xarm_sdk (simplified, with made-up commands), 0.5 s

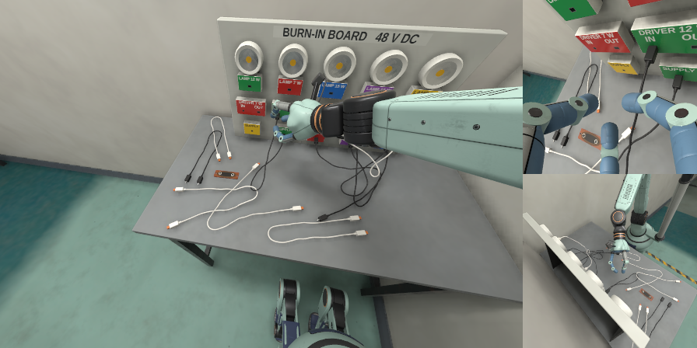R 494 245 1013, 59 61 -53, -4 -63 -77, 27, tips 0 -21 146, 19 11 147, -19 10 146. Base. Head 10 54. Camera 73 223 1324, 59 10 -80, 17 -99 0
arm.set_servo_cartesian([494.1, 244.7, 1013.0, -124.4, -20.1, -30.7])
arm.set_gripper_position(160)
arm.move_thumb(0.0, -21.0, 146.2)
arm.move_index(18.9, 10.9, 146.5)
arm.move_middle(-18.5, 10.4, 146.4)
base.move(0.0, 0.0, 0.0)
head.move(9.9, 53.6)

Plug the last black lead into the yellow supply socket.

arm.set_servo_cartesian([467.8, 232.3, 992.7, -136.9, -27.8, 4.2])
arm.set_gripper_position(161)
arm.move_thumb(0.0, -21.2, 146.2)
arm.move_index(19.0, 11.0, 146.5)
arm.move_middle(-18.8, 10.7, 146.5)
